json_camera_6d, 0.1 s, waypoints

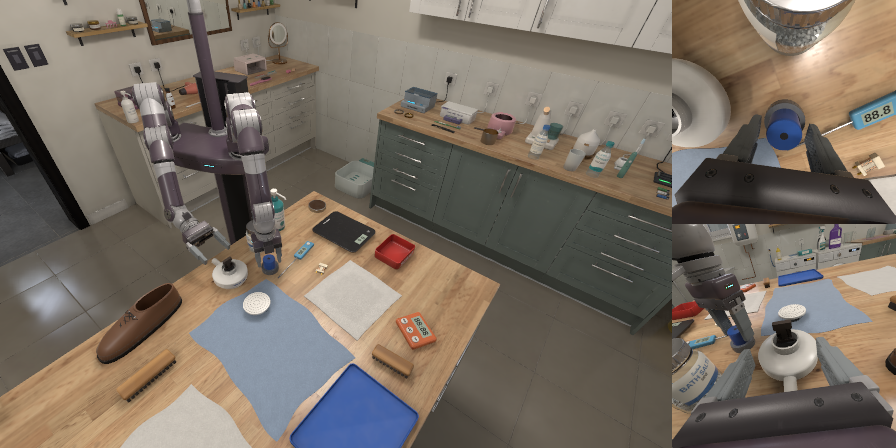R -420 100 1214, 74 63 -24, -62 49 -61, 86. L -241 130 1248, -4 76 65, 93 -20 29, 62. Base. Camera 960, 3 -76 -65
{"right": {"position": [-0.420, 0.100, 1.214], "rotation": [0.273, -0.599, -0.753, -0.620, 0.489, -0.614], "gripper": 0.086}, "left": {"position": [-0.241, 0.130, 1.248], "rotation": [-0.356, -0.619, 0.700, 0.934, -0.204, 0.294], "gripper": 0.062}, "base": [0.000, 0.000, 0.000]}

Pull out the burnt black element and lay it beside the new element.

{"right": {"position": [-0.420, 0.099, 1.214], "rotation": [0.283, -0.590, -0.756, -0.618, 0.491, -0.615], "gripper": 0.086}, "left": {"position": [-0.241, 0.130, 1.248], "rotation": [-0.359, -0.614, 0.702, 0.933, -0.206, 0.297], "gripper": 0.062}, "base": [0.001, 0.000, 0.000]}
